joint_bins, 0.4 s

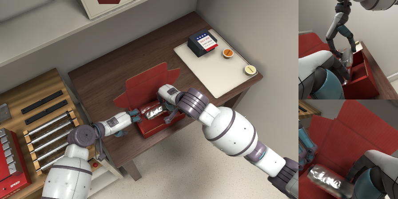R joints 18 20 -19 116 5 -80 27, 612 -164 876, 6 0 -100, 100 -3 6, 43, tips 22 26 153, 30 89 155, 6 89 154. L joints 42 34 -49 89 94 -52 -61, 620 16 837, 4 -36 -93, -14 92 -36, 62, tips 21 -17 153, 30 -99 155, 6 -100 154. Torso joints 557. Base. Camera 263 86 1754, 42 -20 -89, -51 -86 -5

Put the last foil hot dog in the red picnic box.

121 126 126 113 122 149 129 61 128 128 128 128 128 128 128 128 128 128 128 128 128 128 128 128 134 128 128 128 128 128 128 128 128 128 128 128 128 128
